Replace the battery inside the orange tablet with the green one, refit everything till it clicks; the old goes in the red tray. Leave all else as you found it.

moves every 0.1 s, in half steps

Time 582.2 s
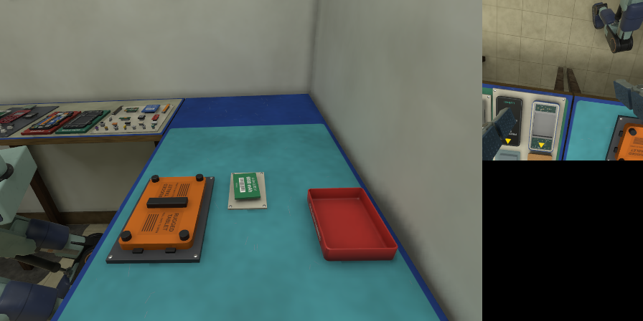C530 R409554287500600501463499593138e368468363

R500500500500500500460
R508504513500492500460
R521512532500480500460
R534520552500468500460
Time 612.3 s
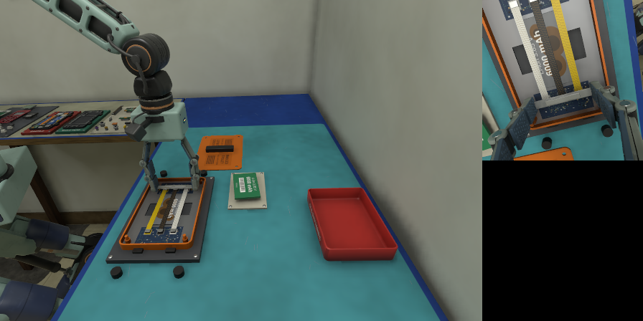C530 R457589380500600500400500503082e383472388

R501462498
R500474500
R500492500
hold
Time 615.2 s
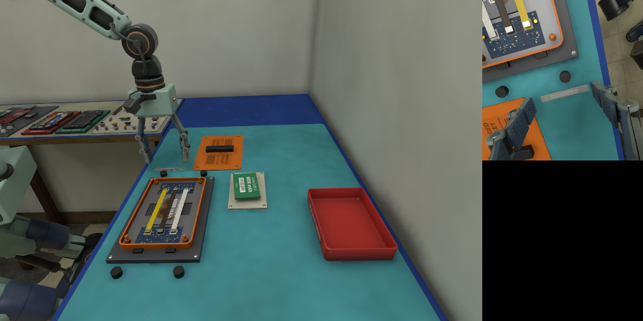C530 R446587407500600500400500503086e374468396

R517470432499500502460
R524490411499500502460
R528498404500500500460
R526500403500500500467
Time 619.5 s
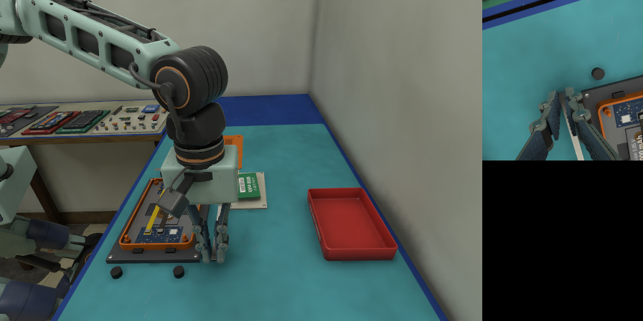C530 R485590328499600501400499503009e407498364

R508538496
R503522499
hold
R499502502
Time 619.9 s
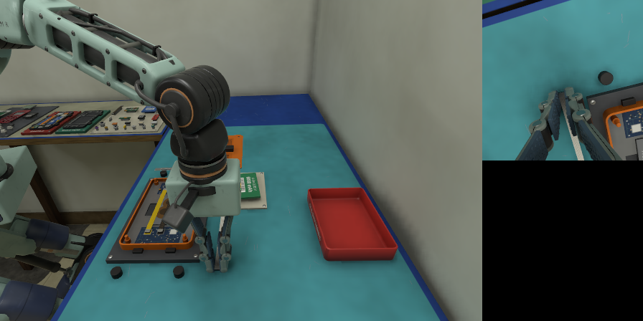C530 R485594328500600500400500503009e408500364

hold
hold
R500502500500500500510
R500502500500500500507
hold
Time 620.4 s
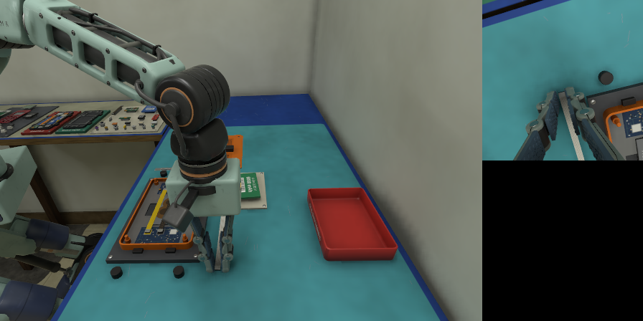C530 R485594328500600500400500503016e408500364

hold
R500496500
R500482500
R492462504498500499497
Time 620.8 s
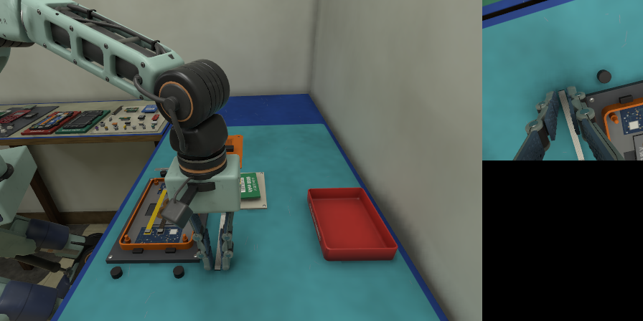C530 R485591328500600500400500503015e408499364

R481444513
R460448527500500500500
R432472544
R413490559
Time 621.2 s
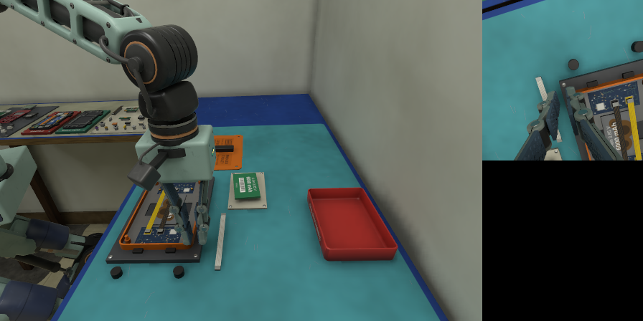C530 R474583336501600500400501503013e399487369

R409498562
R418508556
R434524542
R458532529
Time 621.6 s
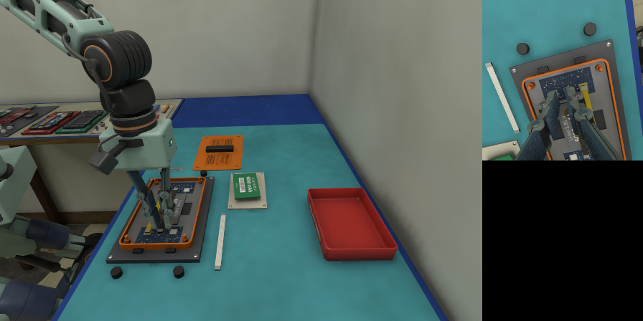C530 R457586347501600499400501503013e386474376

R484528512
R497520501
R500516500
R500508500
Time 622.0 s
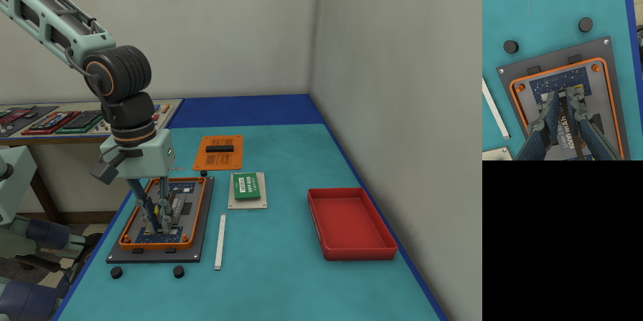C530 R456590348500600500400500503013e386475376

hold
R500502500
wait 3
R500502500500500500487
hold
hold
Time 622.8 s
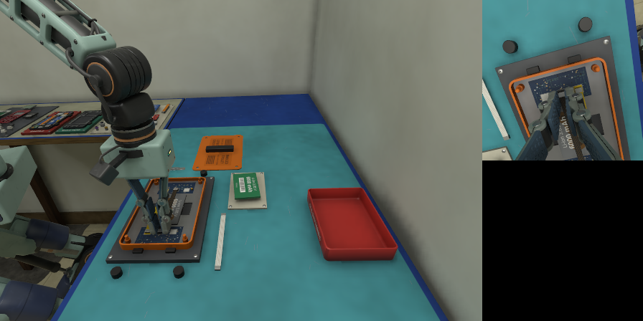C530 R456590348500600500400500503010e386475376

hold
hold
R500494500
R500484500
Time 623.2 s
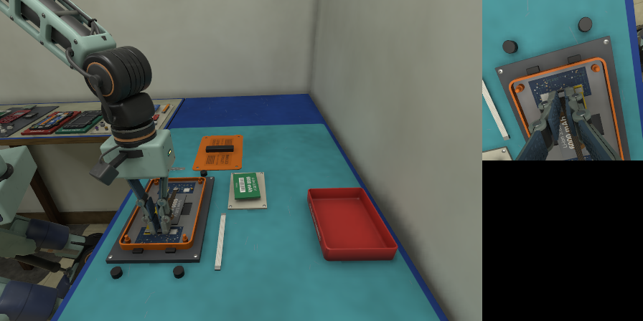C530 R456590348500600499400500503009e386475376

R500468500
R500462500
R500474500
hold
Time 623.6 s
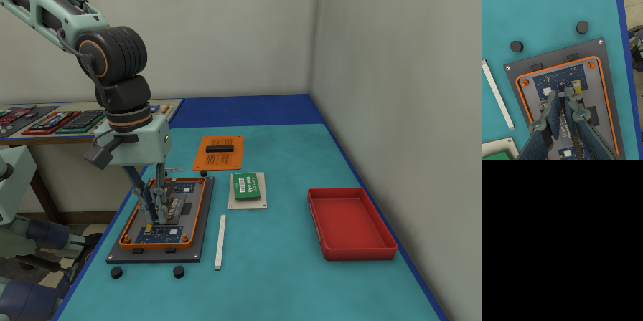C530 R456584348500600500400500503009e383473377

hold
R500500500
R505500497
R525500487e521514500
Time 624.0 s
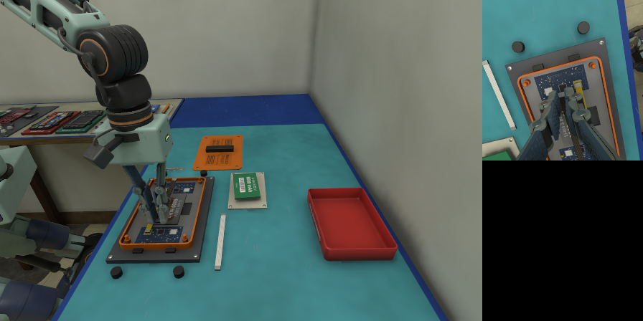C530 R457583347500600500400500503009e384473377

R548500475
R570500465
R583500457
R590502455
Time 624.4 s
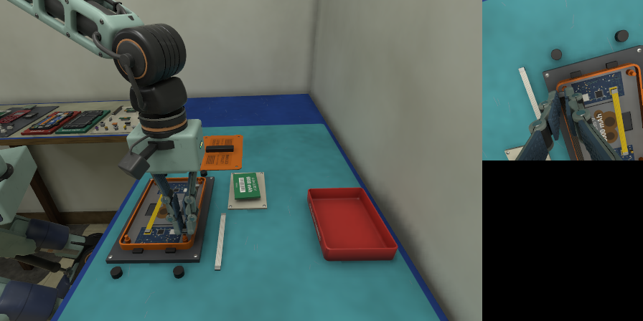C530 R473583339499600500400499503009e395483373

R590502455
R586504453
R580512458
R557534472
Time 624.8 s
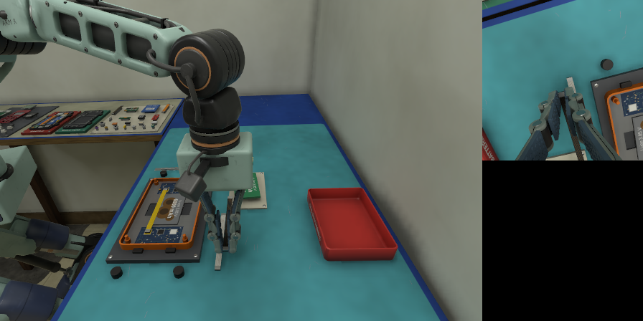C530 R491586329499600500400499503009e410502364

R532550485
R514542494
R504530499
R499516502
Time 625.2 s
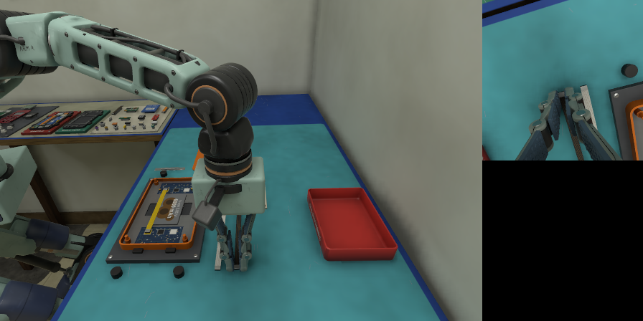C530 R494594328500600500400500503009e414510362

hold
hold
R500502500500500500510
R500502500500500500507
hold
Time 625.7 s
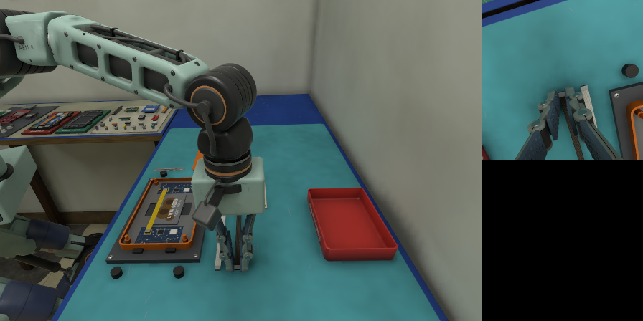C530 R494594328500600500400500503016e413509362

hold
R500496500
R500482500
R492462504500500500497
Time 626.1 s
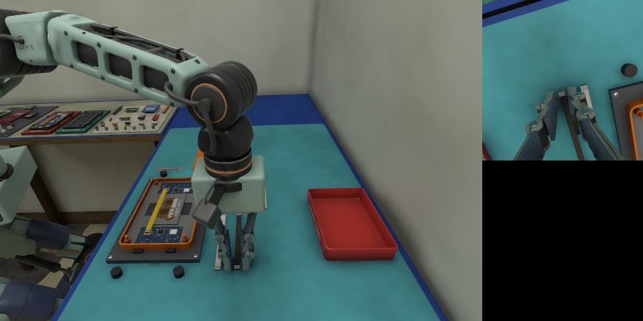C530 R494592328500600500400500503016e413509362

R478444510
R456448520
R427470532
R405490542
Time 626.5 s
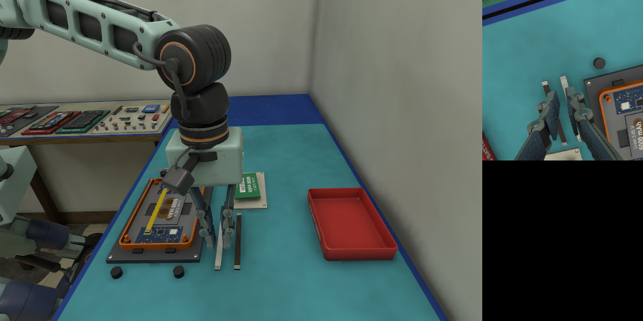C530 R484583333501600500400501503013e405494367

R398498544e428414543
R396502545
R396502545
R405508542
